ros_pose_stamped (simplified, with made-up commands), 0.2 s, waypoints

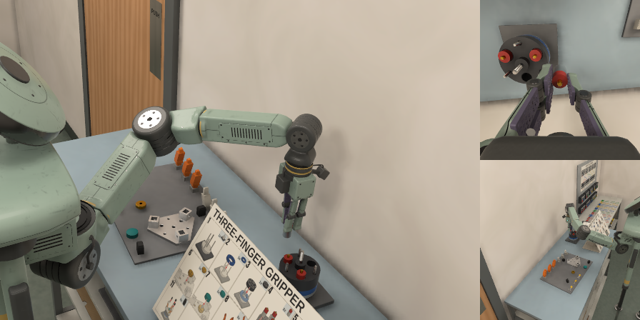R 743 -101 176, 0 1 -100, 12 99 1, 20. Base. Camera -15 -936 1014, 49 70 -52, 84 -53 9
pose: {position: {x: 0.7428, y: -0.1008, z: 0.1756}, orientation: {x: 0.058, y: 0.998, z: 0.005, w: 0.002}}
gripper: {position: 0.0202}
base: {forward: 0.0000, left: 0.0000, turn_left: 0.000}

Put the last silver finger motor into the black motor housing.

pose: {position: {x: 0.7606, y: -0.1529, z: 0.1745}, orientation: {x: 0.047, y: 0.999, z: 0.004, w: 0.005}}
gripper: {position: 0.0093}
base: {forward: 0.0001, left: 0.0000, turn_left: 0.000}
